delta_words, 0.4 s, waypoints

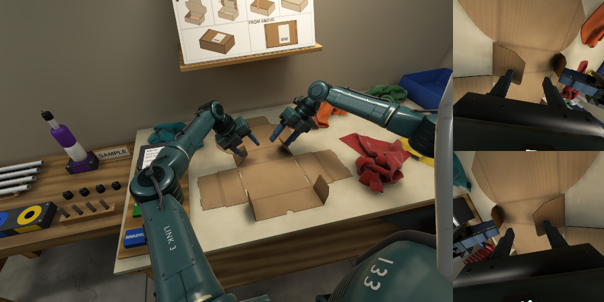R 160 528 577, -53 84 -11, 82 54 18, 62. L 41 529 549, 54 83 12, 82 -55 17, 62. Base. Camera 600, -5 70 71, 100 7 0

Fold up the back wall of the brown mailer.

R left 12 down 28 near 2 tipaway 0 L right 12 down 28 away 3 tipaway 0
